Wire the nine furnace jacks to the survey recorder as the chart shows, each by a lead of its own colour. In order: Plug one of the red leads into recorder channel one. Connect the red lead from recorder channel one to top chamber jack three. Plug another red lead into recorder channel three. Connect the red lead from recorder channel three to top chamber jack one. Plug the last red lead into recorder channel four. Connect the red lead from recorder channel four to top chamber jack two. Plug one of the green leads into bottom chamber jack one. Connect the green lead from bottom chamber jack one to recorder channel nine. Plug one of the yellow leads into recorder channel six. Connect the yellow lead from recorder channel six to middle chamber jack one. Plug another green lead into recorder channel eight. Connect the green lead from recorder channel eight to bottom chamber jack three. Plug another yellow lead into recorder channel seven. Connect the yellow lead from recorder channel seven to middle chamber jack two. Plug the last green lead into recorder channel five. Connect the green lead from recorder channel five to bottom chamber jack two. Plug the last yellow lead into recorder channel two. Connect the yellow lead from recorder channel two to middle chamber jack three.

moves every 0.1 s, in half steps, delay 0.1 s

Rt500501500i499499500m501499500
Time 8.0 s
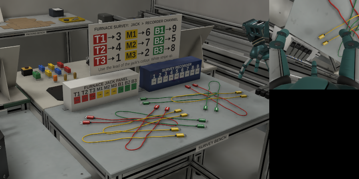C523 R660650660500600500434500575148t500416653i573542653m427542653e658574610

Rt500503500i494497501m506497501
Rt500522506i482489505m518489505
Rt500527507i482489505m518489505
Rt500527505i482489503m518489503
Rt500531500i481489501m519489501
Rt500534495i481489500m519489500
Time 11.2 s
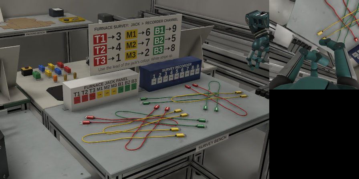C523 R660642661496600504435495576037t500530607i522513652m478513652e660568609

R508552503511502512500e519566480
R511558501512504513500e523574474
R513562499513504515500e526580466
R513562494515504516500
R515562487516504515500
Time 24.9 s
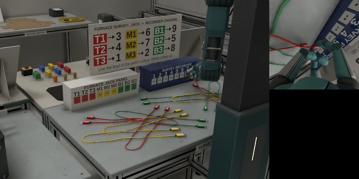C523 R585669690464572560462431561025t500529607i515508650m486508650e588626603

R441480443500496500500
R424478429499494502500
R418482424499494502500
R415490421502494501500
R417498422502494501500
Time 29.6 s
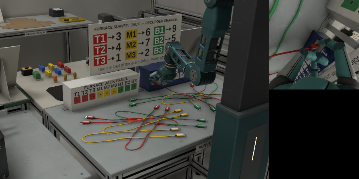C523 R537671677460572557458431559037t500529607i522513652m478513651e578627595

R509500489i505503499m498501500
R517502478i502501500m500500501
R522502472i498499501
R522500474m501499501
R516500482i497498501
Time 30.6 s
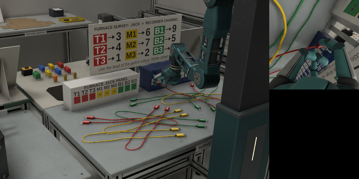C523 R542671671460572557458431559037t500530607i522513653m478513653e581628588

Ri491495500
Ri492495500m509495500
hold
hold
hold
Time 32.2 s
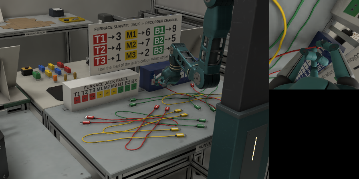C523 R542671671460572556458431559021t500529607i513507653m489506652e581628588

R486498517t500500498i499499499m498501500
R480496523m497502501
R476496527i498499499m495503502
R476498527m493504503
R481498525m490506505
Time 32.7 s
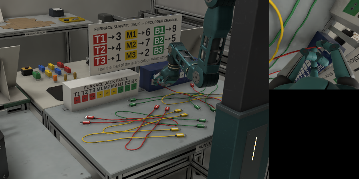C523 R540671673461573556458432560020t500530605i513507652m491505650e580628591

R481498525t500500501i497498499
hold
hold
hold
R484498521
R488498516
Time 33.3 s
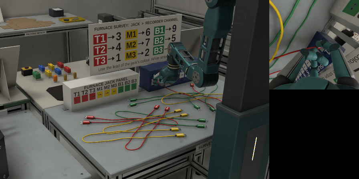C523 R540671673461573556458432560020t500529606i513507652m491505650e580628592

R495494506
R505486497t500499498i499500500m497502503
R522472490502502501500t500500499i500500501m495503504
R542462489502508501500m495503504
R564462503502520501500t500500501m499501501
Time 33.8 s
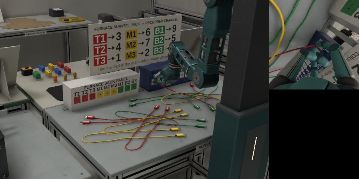C523 R543667671461572557459431560023t500529604i512507653m486508654e582628588

R581466526500530500500t500500502m502499499
R591478548500538500500m503498498
R598488561500544500500i500500499
R600500568501546498500
R601510567500546497500
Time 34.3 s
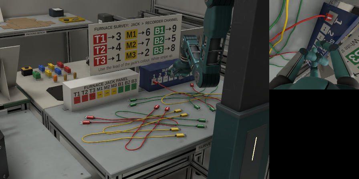C523 R566661681479572566479430569022t500530606i512507653m487507653e582628594

R597522563498544499500
R589528562500542500500
R569536555501532498500
R544540544501524498500
R519536530500514500500
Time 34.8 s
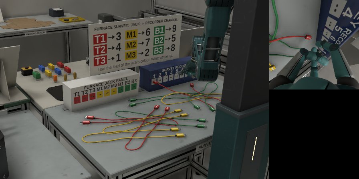C523 R587667695501572570502430572022t500530607i512507652m487507653e584626603

R502526515
R498512506
R497504500t500500498
hold
hold
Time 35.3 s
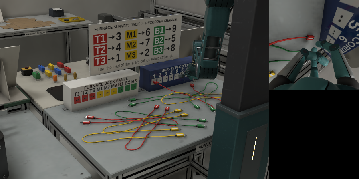C523 R589672700505572569506430572022t500529605i512507652m487507653e585625607

Ri509505500m492504499
Rt500500501
Ri508505501m492505500
Rt500500501
Rt500500501i502501500
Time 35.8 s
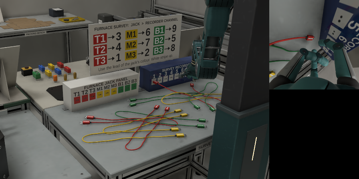C523 R589672700505572569506430572035t500530606i521512653m480512652e585625606

hold
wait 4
R499508502
R497518503
R497530503498502499500
R497538503
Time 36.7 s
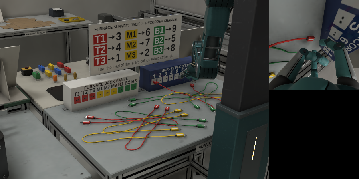C523 R589675700505572569506430572037t500530606i522513652m478513653e585625607

R497536503
R499530502
R500520500
R500512500
R500506500
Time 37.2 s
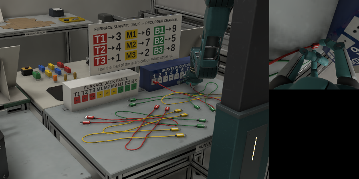C523 R589682700506572569506431572037t500529606i522513652m478513653e584625607

hold
hold
hold
Ri492495500m508495500
Ri485491493m516491492
Ri484491492m516491492
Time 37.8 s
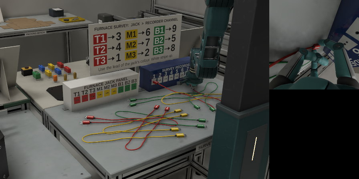C523 R589683701506572569506431572027t500529606i516509651m484509652e584625608

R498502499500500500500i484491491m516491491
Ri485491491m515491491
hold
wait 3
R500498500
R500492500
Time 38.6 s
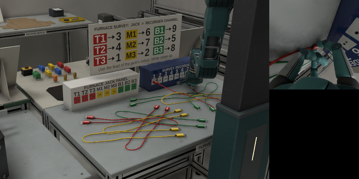C523 R589683700506572569506431572025t500529606i514508650m485508650e584625607

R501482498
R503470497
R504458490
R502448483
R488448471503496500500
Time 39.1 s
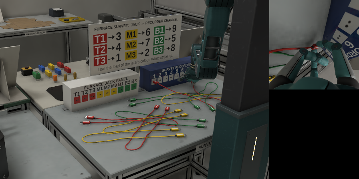C523 R589674698506572569506431572013t500530606i506504646m494504646e584625605

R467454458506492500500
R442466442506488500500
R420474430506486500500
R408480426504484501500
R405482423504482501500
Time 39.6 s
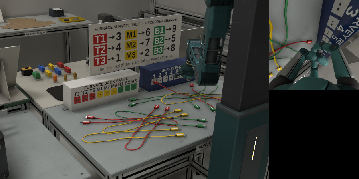C523 R573666684499569572499428569012t500530606i506503646m494504646e583628590

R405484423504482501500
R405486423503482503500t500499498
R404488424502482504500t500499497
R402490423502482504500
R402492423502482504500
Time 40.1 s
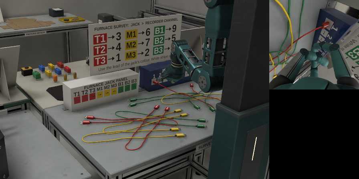C523 R549662664487567573490426566012t500529604i506503646m494504646e586629578

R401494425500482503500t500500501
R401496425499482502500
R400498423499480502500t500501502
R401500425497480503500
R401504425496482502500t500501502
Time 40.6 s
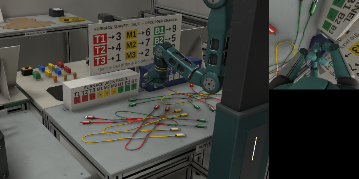C523 R523661644475567570480425564012t500529606i506503646m494504646e587629580

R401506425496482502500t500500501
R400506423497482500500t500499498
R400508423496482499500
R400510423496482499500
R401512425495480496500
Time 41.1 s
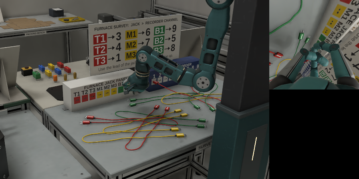C523 R498662624466569564471427562012t500529604i506503646m494504646e575628584

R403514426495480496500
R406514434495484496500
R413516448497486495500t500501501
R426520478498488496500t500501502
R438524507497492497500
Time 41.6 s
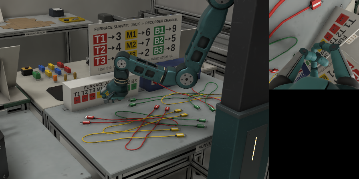C523 R475667610461571558459430558012t500529605i506503646m494504646e556624583

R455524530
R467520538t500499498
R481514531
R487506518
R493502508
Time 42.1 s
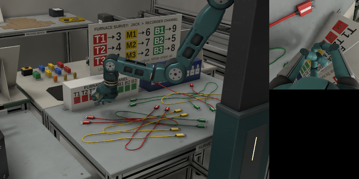C523 R467671617460572557458431559012t500529604i506503646m494504646e548621586

R497500503
Rt500501501
hold
Rt500501502i506503506m494504506
Ri515509507m485508507
Rt500500501
Rt500499498i510506502m490506502
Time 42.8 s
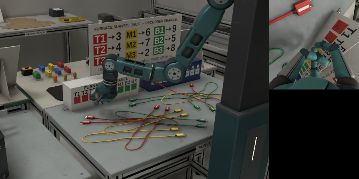C523 R467671617460572557458431559026t500530606i515509651m485509651e548621586

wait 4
Rt500500501
hold
Rt500501502
hold
hold
R513496509
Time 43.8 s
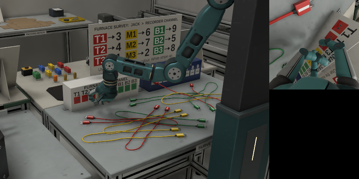C523 R467671617460572557458431559037t500530606i522513652m478513652e548621586

R530494518500504500500
R555490534500510500500
R576484550500514500500
R594480560500516500500
R601480564500516500500
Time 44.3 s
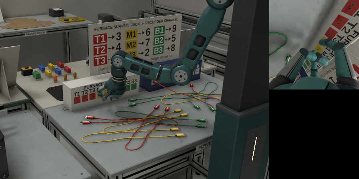C523 R482668627465572559463431562037t500530607i522513652m478513652e559625588

R602482565501516498500
R603484568503518500500
R603486568503520500500
R604486566501518498500
R604488566501518498500
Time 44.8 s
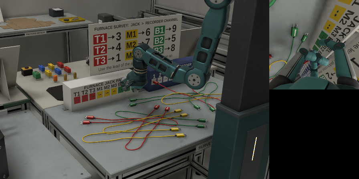C523 R508664644474572564473431567037t500530606i522513652m478513652e574628587

R604490566501518498500
R603494568501518498500
R603496568501518498500
R603498568500520500500
R603500568500520500500
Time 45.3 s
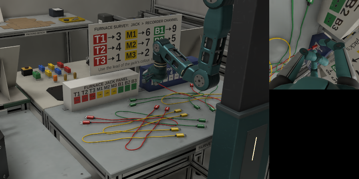C523 R533662659483572567482431570037t500530606i522513652m478513652e580628586

R603502568501518498500
R604504569501518498500
R604506569501518498500
R603508571501518498500
R603510571501518498500
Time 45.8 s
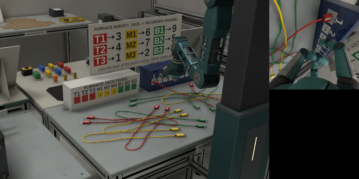C523 R562663678494572569494431572037t500530606i522513652m478513652e581628590

R603512571501518498500
R600514568501518498500
R591518566501518498500
R569524558500514500500
R546530548500510500500
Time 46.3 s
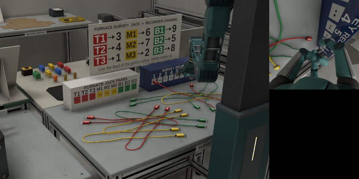C523 R585667694504572569504430572037t500530606i522513652m478513652e583627600

R521528531
R504522517
R498512506
hold
hold
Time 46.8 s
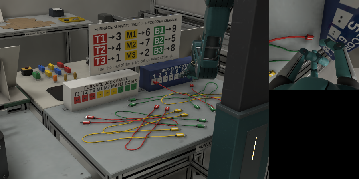C523 R589673700506572569506431572037t500530606i522513652m478513652e585625607

hold
R497510500500502500500
R496522499
R494536498500502500500
R496542499500502500500
R496538499
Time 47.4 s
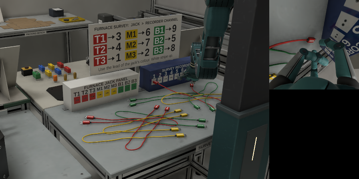C523 R588678699507572569507431572037t500530606i522513652m478513652e584625606

R497528500500502500500
R500520500
R500514500
hold
hold
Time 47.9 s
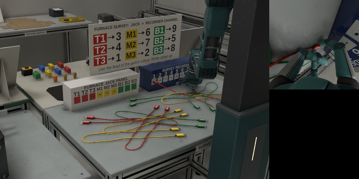C523 R588683700508572569508430571037t500530606i522513652m478513652e584625606

R500502500i501500501
R500500500
R500498500i501501501
R500496500
hold
R500498500
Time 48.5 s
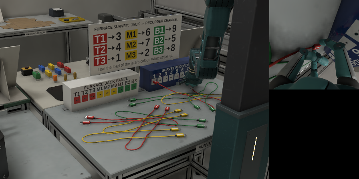C523 R588683699508572569508431572038t500530606i523513653m478513652e584625606

Ri500500499
hold
hold
hold
Ri492496501m508496501
Ri484491492m516491492
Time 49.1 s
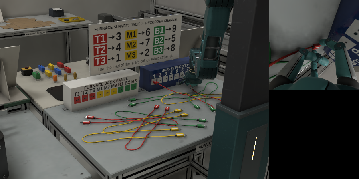C523 R588683699508572569508431572037t500530606i522513652m478513652e584625606

Ri484491492m516491492
Ri485491491m516491491
Ri485491491m515491491
hold
hold
hold
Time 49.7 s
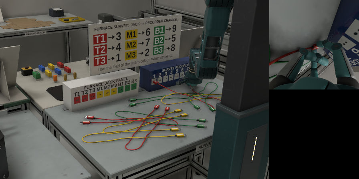C523 R588683699508572569508431572026t500530606i515508650m486508650e584625606

hold
R500498503
R501498508
R501494517
R502490523
R503484524
R504480522
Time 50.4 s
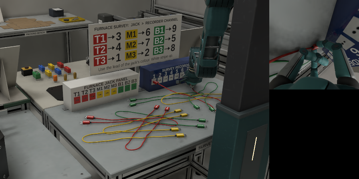C523 R588681703508572569508431572026t500530606i515508650m486508650e584624610

R503472518
R501468511
R499464507
R500464503
R500472500
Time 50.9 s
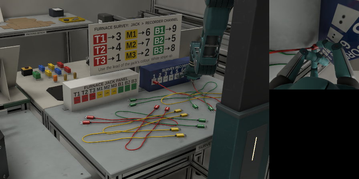C523 R589674706508572569508431572026t500530606i515508650m486508650e584623613

R500482500
R500490500
hold
R500500500
hold
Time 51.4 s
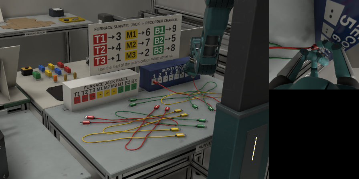C523 R589670706508572569508431572026t500530606i515508650m486508650e584623613

hold
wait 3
R505496494
R509490484
R506484466501498498500
R494480449503494500500
